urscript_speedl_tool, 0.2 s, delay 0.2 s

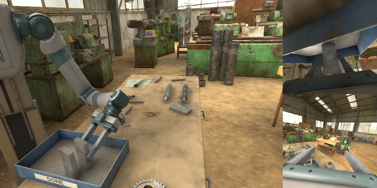R -410 87 232, 89 7 44, 44 2 -90, 128. L -244 474 552, -50 52 -69, 81 0 -59, 60. Camera 542, -2 40 92, 100 5 0

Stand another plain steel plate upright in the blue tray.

speedl(in_tool([0.000, 0.000, 0.000, 0.00, 0.00, 0.00]), a=5) # right
rq_move(0) # right
speedl(in_tool([0.003, -0.001, 0.004, -0.02, -0.01, -0.02]), a=5) # left
rq_move(74) # left
